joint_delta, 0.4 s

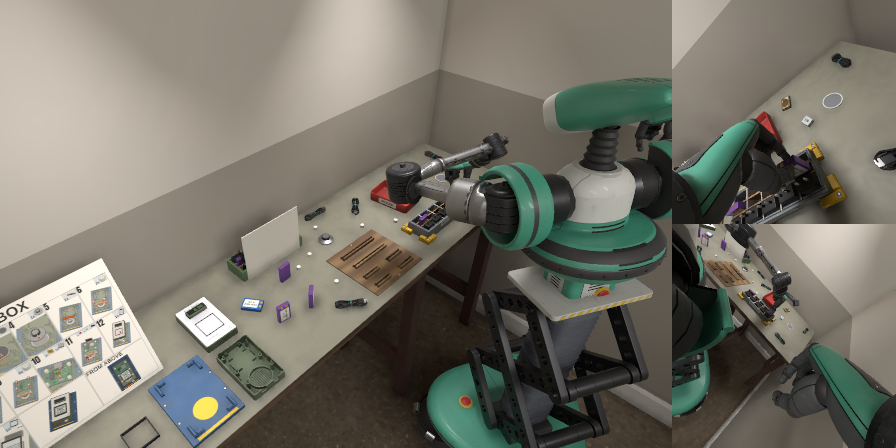R joints 135 122 -71 138 -49 101 166, 211 -331 322, 1 0 -100, 71 71 0, 3, tips 15 34 124, 16 60 125, 6 43 74, -10 40 66, -22 39 60. L joints 83 32 -83 114 40 -107 105, 490 77 99, 3 2 -100, -86 -52 -3, 0, tips 15 -36 123, 16 -58 125, 7 -45 63, -10 -42 56, -22 -41 51. Torso joints 223. Base. Camera -658 815 964, 76 -21 -62, -27 -96 0

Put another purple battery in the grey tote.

R500500500500500500500499t500501500i500500500m500500500r500500500l500500500 L491500493497490507504499t501488496i502513495m500500500r500500500l500500500 B500500500
